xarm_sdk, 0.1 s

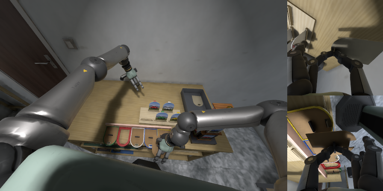R 285 -49 92, -1 23 -97, -100 -5 0, 0, tips 0 -11 143, 23 78 145, 0 7 144, -23 78 146. L 718 198 171, 1 -37 -93, 81 54 -21, 0, tips 0 5 143, 23 -78 145, 0 -9 145, -23 -87 142. Base. Head 11 50. Camera 130 23 744, 63 12 -77, 20 -98 0
right.set_servo_cartesian([284.9, -49.3, 91.9, -179.8, 13.1, -86.8])
right.set_gripper_position(2)
right.move_thumb(0.0, -11.1, 143.0)
right.move_index(23.0, 78.1, 145.4)
right.move_middle(0.0, 6.8, 144.4)
right.move_ring(-23.0, 77.6, 145.6)
left.set_servo_cartesian([718.4, 198.3, 170.6, -167.3, 18.1, 127.8])
left.set_gripper_position(0)
left.move_thumb(0.0, 5.0, 142.8)
left.move_index(23.0, -77.7, 144.5)
left.move_middle(0.0, -9.5, 144.5)
left.move_ring(-23.0, -86.6, 141.6)
base.move(0.0, 0.0, 0.0)
head.move(11.3, 50.0)

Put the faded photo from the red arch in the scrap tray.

right.set_servo_cartesian([286.0, -53.6, 91.3, -179.8, 13.4, -86.8])
right.set_gripper_position(0)
right.move_thumb(0.0, -1.0, 138.4)
right.move_index(23.0, 78.0, 145.4)
right.move_middle(0.0, -11.1, 134.4)
right.move_ring(-23.0, 77.5, 145.6)
left.set_servo_cartesian([719.8, 193.2, 170.6, -167.5, 17.8, 127.7])
left.move_thumb(0.0, -10.9, 133.6)
left.move_index(23.0, -77.8, 144.4)
left.move_middle(0.0, 15.4, 131.4)
left.move_ring(-23.0, -89.2, 139.8)
base.move(7.5, -24.1, -5.2)
